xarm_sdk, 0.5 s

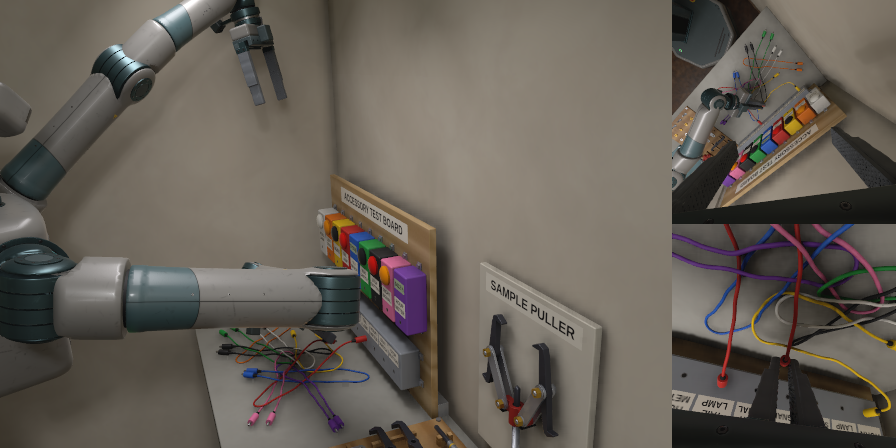R 681 -95 926, 68 -7 -73, 10 99 0, 13. L 697 88 1486, 13 -19 -97, 82 57 0, 128. Base. Camera -49 -1100 1572, 59 76 -28, 78 -62 -6
right.set_servo_cartesian([681.3, -95.3, 925.8, 180.0, 43.1, 174.0])
right.set_gripper_position(84)
left.set_servo_cartesian([697.2, 88.1, 1485.7, -180.0, 13.3, 125.0])
left.set_gripper_position(850)
base.move(0.0, 0.0, 0.0)

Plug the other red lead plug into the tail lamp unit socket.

right.set_servo_cartesian([678.9, -93.0, 937.4, 180.3, 43.6, 173.4])
right.set_gripper_position(0)
left.set_servo_cartesian([697.6, 88.3, 1485.5, -180.0, 13.3, 125.0])
